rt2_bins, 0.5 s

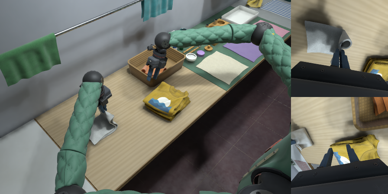R 817 -132 150, 0 34 -94, 0 -94 -34, 43. L 852 175 109, 0 -14 -99, 0 -99 14, 4. Base. Camera 144 620 1027, 48 -51 -71, -71 -70 2

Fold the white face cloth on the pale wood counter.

0 128 128 128 128 128 128 156 127 163 120 85 129 128 255 128 128 128
